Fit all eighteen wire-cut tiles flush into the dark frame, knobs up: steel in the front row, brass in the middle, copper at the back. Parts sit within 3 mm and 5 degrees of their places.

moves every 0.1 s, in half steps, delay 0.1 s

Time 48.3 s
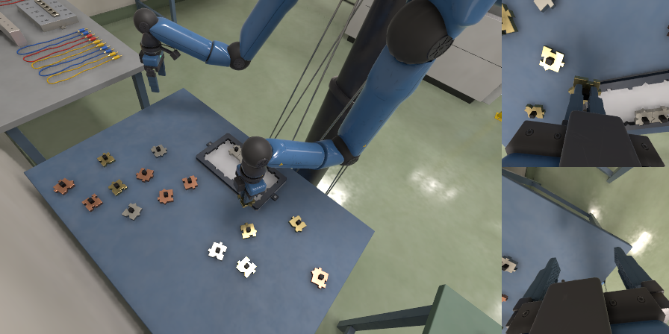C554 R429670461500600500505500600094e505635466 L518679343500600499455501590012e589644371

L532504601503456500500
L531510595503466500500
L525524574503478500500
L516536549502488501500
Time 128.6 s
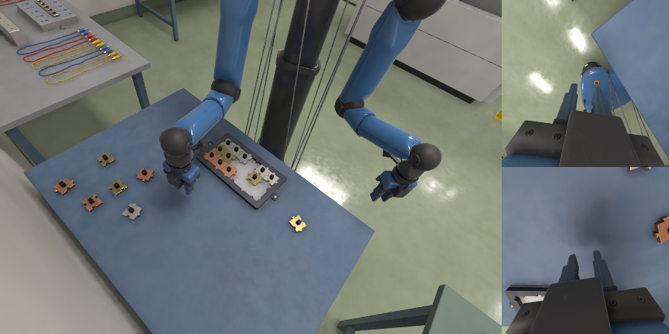C554 R466685351501600500412500547028e495642423 L631680351500600500400500497027e606644423

R403498457502490501500
R405498459500490503500
R409500462499492502500
R420506466
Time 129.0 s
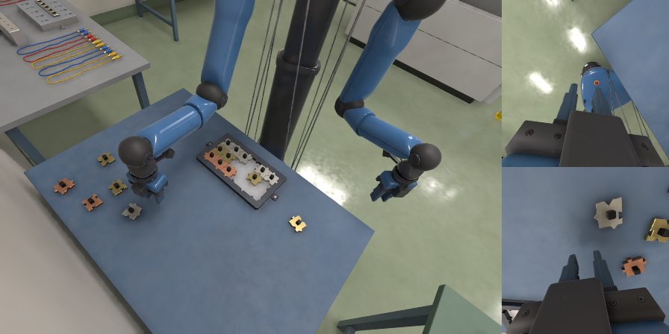C554 R444685341501600501408500540028e484636410 L631680351500600500400500497027e606643423

R436510471499498502500
R458514482
R478518490
R491512495
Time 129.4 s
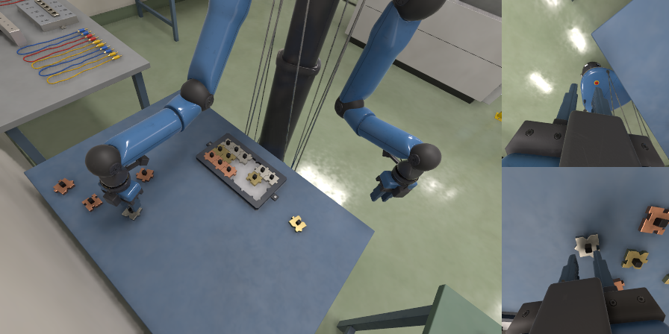C554 R430687335501600500407500538028e475630401 L631680351500600500400500497027e606643423

hold
hold
hold
hold
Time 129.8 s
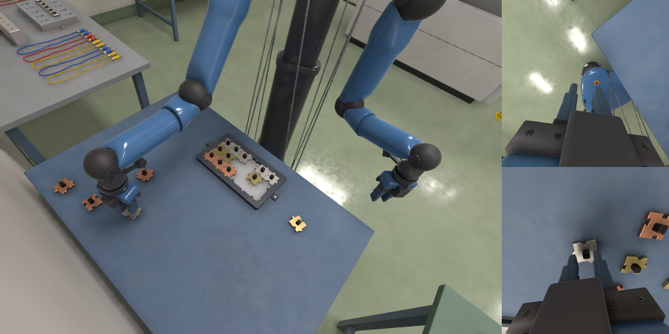C554 R429689335500600500407500538028e474629400 L631680351500600500400500497027e606643423

R499512502
R499524502500498500495
R499526502
R499522502
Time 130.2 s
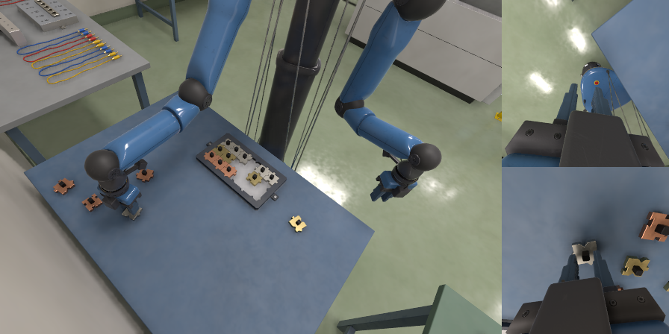C554 R429692335500600500407500537028e474629400 L631680351500600500400500497027e606644423

R499514502
R500504500
hold
R502498501500500500477
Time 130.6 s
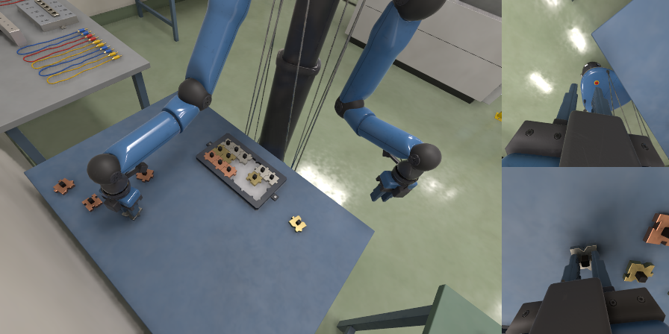C554 R428695335500600500407500537023e474629400 L631680351500600500400500497027e606643423

hold
R500500500
hold
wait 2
R500476500
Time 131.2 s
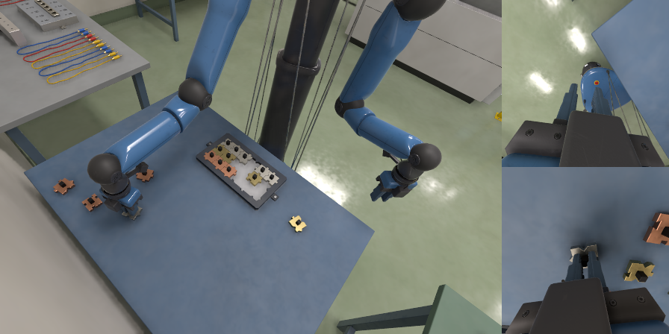C554 R428695335500600500407500537013e474629400 L631680351500600500400500497027e606643423

R506452502500498500500
R524434512500488500500
R547430525500474500500
R569450538500454500500
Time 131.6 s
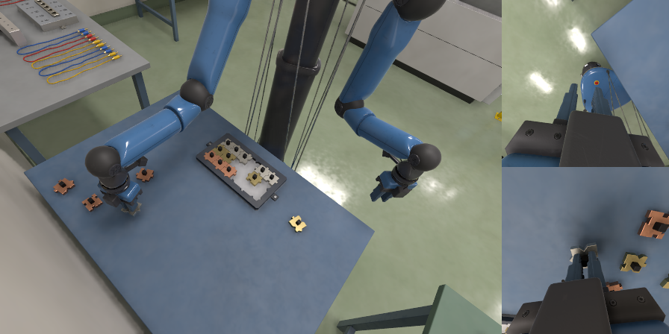C554 R431686336500600500406500533013e476631402 L631680350500600500400500497027e606644423

R584478545501436498500
R589494546501426498500
R589500546501420498500
R587502545501416498500
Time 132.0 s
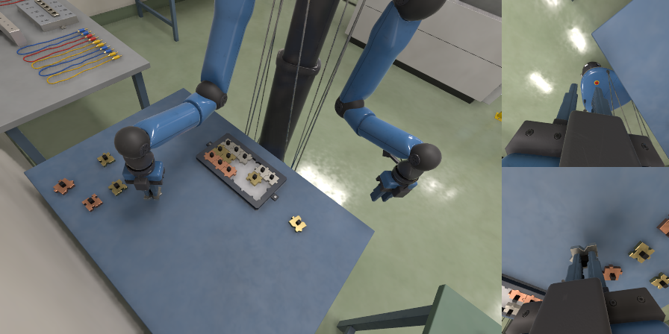C554 R448679345500600500401500489013e486638413 L631680351500600500400500497027e606644423

R587500545500416500500
R587498548500418500500
R586500547501418498500
R587500545501418498500
